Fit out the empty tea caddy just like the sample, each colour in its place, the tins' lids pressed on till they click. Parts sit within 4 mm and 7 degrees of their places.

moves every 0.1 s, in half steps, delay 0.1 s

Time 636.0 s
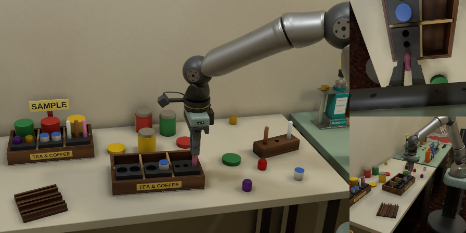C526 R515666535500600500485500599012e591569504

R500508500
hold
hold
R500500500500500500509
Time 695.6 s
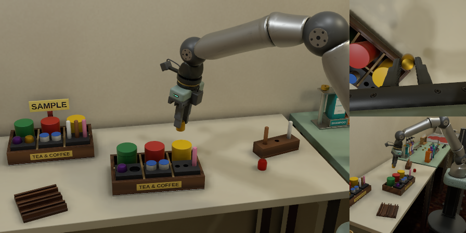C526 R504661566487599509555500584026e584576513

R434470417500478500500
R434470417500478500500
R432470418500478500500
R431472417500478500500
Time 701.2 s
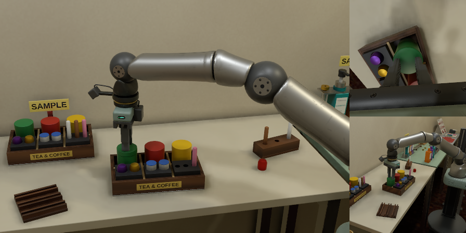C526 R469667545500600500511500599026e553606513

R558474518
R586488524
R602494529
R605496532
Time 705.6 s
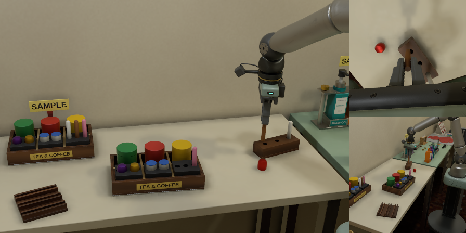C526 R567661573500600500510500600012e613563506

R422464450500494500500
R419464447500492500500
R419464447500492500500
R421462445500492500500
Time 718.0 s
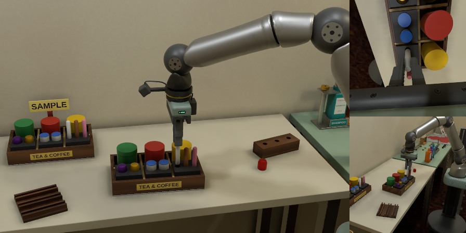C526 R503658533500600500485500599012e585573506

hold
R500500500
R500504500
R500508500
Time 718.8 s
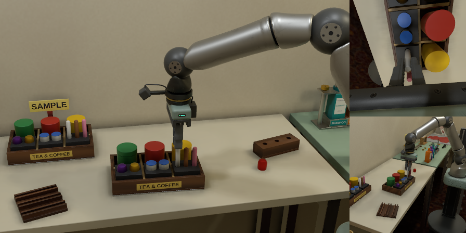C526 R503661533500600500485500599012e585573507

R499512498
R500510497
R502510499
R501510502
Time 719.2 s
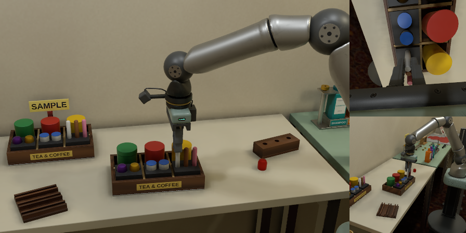C526 R503663533500600500485500599012e584573507

R498512501
R500512500
R500512500
R500510500
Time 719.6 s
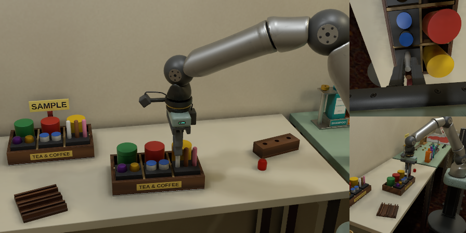C526 R503666533500600500485500599012e583574507

R500510500
R500508500
hold
hold
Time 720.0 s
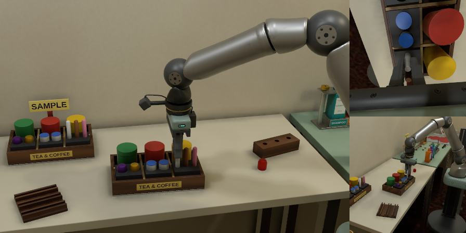C526 R503668533500600500485500599012e583574508

R500500500501500502508
hold
hold
hold
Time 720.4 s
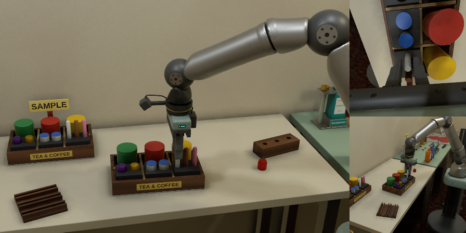C526 R503668533499600500485500599020e583574508

hold
hold
hold
hold
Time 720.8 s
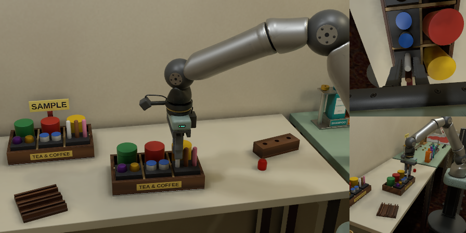C526 R503668533499600500485500599020e583574508

hold
hold
hold
hold
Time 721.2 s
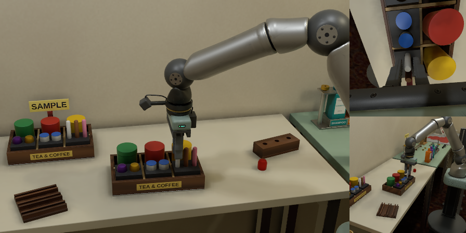C526 R503668533500600500485500599020e583574508

hold
hold
hold
hold
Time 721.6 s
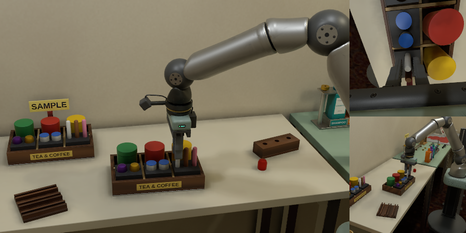C526 R503668533500600500485500599020e583574508

R500472500
R500440500
R502412499
R504396502499500498540
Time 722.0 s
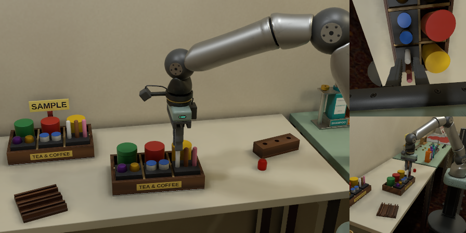C526 R503659533499600500485500599020e585573506

R512392503499500498540
R519400505500500500540
R521420504500500500532e525486493
R518448503
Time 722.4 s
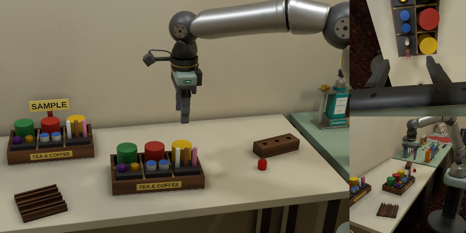C526 R506636534500600500485500599081e590569503

R510476503
hold
R498500501
hold
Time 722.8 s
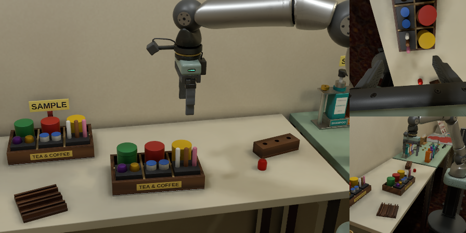C526 R508631534500600500485500599090e593567502

hold
hold
hold
hold
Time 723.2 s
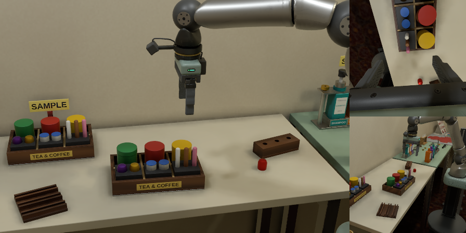C526 R508631534500600500485500599090e593568502

hold
hold
hold
hold
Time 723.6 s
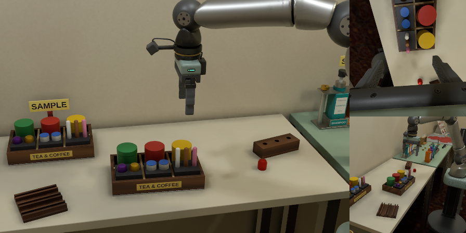C526 R508631534500600500485500599090e593568502

hold
hold
hold
hold
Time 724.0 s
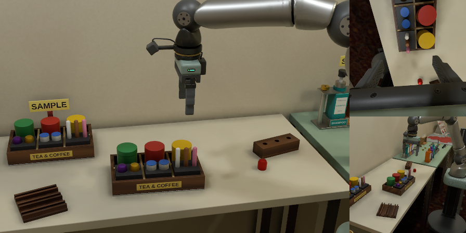C526 R508631534500600500485500599090e593568502

done
